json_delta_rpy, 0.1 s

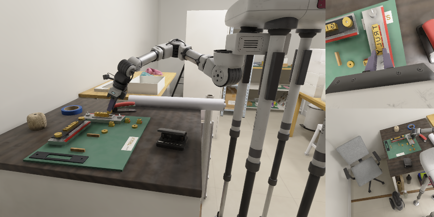R 794 27 80, 42 -2 -91, -4 -100 1, 17. Base. Camera 436 917 404, 10 -94 -33, -99 -11 1

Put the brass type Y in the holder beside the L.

{"arm": {"position": {"x": 0.0, "y": 0.1, "z": -1.7}, "grip": 0.00}}
